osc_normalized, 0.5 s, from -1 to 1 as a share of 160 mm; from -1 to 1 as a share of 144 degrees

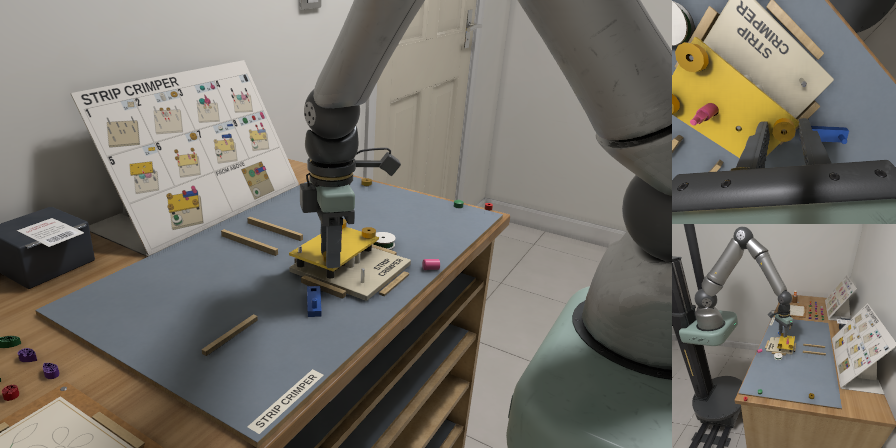R 479 24 63, 0 0 -100, -73 69 0, 33. Base. Camera 23 670 486, 51 -74 -43, -82 -57 1

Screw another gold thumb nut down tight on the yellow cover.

[-0.003, -0.001, 0.004, 0.000, 0.000, 0.386, 0.40, 0.000, 0.000, 0.000]
